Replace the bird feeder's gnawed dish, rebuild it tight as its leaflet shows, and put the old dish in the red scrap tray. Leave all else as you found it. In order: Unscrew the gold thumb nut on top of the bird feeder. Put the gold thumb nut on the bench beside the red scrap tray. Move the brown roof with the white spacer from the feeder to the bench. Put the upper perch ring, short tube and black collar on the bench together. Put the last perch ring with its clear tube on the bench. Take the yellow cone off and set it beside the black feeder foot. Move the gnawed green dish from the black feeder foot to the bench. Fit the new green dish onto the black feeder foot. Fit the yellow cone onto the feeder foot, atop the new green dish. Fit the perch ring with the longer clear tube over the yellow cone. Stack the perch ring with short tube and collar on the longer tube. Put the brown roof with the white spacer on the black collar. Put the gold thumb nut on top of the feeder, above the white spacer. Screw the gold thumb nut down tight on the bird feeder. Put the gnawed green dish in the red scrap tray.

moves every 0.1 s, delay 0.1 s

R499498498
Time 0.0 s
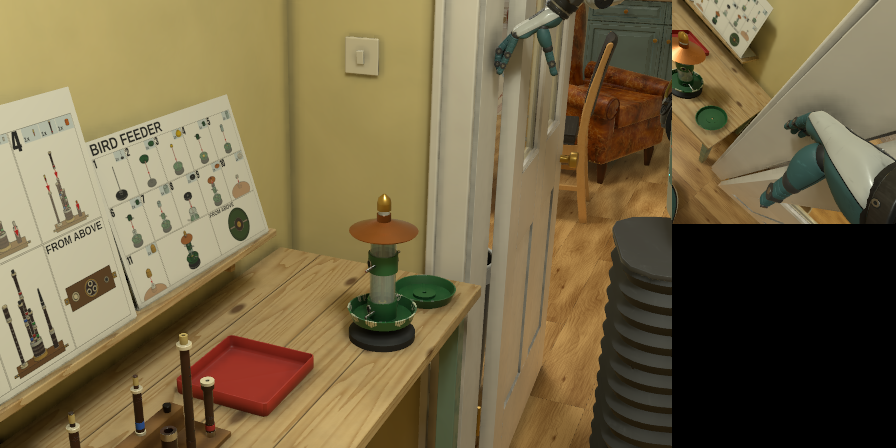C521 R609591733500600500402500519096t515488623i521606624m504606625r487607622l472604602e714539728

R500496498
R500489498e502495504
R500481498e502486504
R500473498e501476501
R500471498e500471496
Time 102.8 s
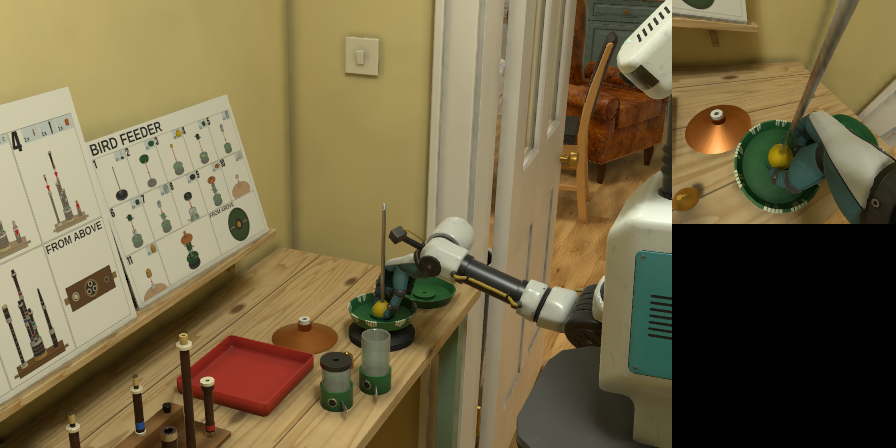C521 R526693645461591486468500595023t515521624i515574625m506544574r490540566l479539559e613665576

hold
Rt500499500i500499500
Rt500504499i500495499m500500498r500500499l500500499
Rt501506499i501493499m500500497r500500497l500500497
R500496499t501508499i501493499m500500497
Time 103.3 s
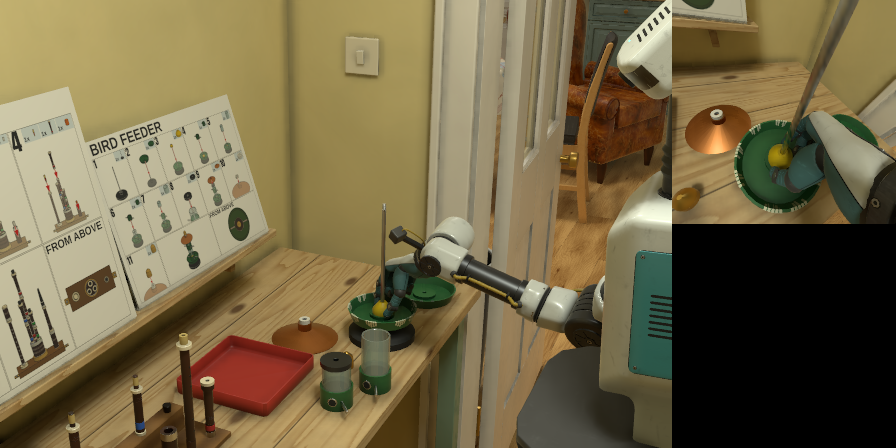C521 R526693645461591486468500595021t515522624i515571625m506544573r490540565l479539558e613665576

R500493499t500507499i501493499m500500497r500500497l501500497
R500488499m500500497r500500497
R500483499m500500497r500500497l501501498
R500476499m500500497r500500497l500500498
R500468499
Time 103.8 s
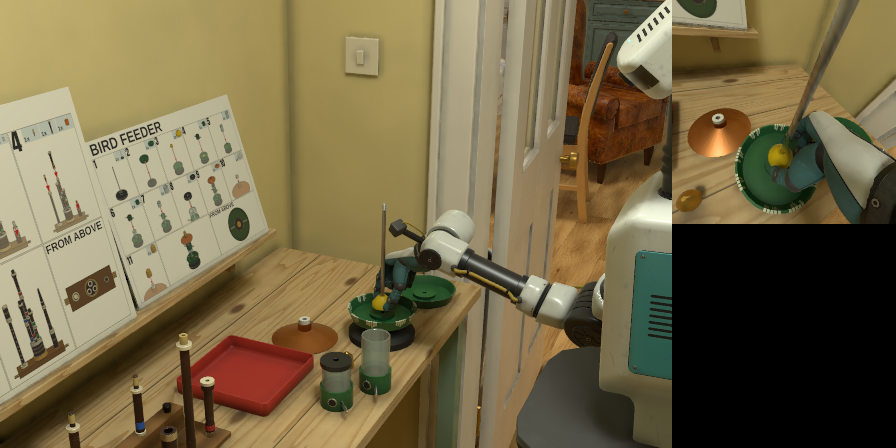C521 R526687645461591486468500595020t515522624i515571625m506544568r490540560l479540554e613664578

R501460498m500500497r500501498l500501498
R501452498
R500445499
R500440499m500501499r499501499
R500439499
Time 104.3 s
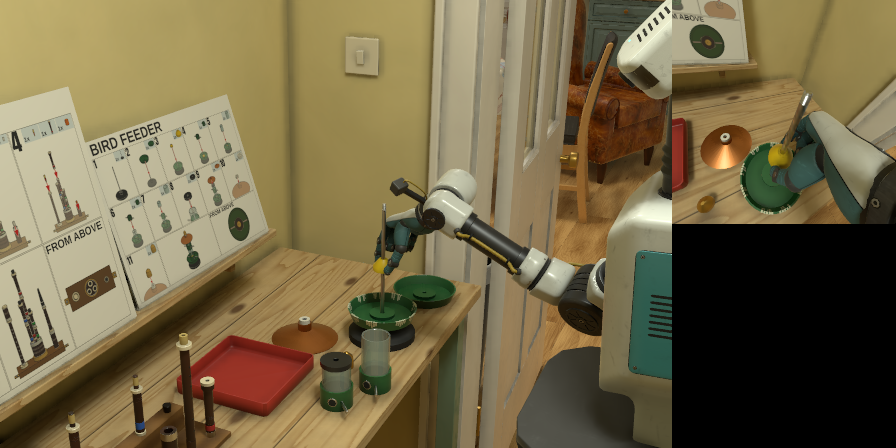C521 R526663645461591487468500595020t515522624i515571625m506544565r490541558l479541552e611657585

R500439499
R501443499
R501447498
R501455498
R500463499
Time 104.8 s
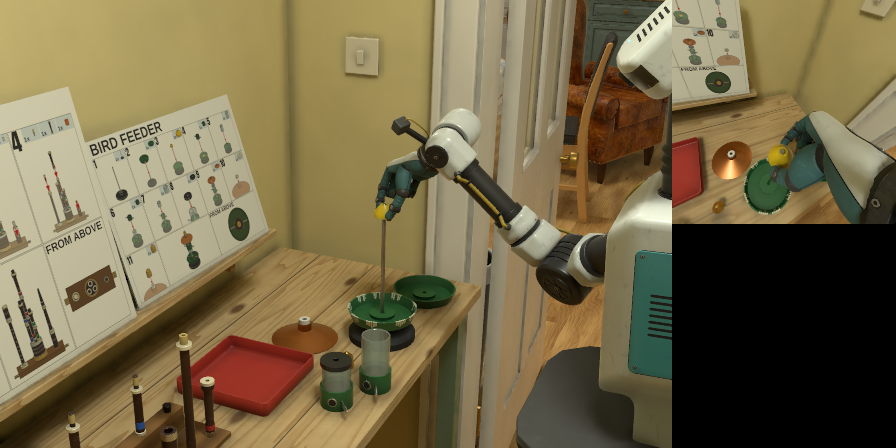C521 R526637645461591487468500595021t515522624i515571625m506545564r490541558l479541552e602647592

R502472504
R506482512
R511490522
R515497531
R518503538
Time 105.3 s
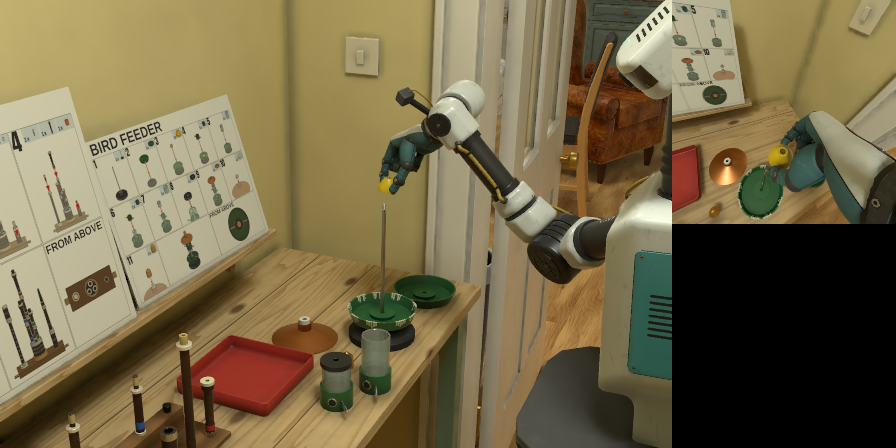C521 R530629653461591486468501595021t515522624i515571625m506545564r490541558l479541552e602639598

R521509544
R523512548
R525514549
R527516549
R528518547
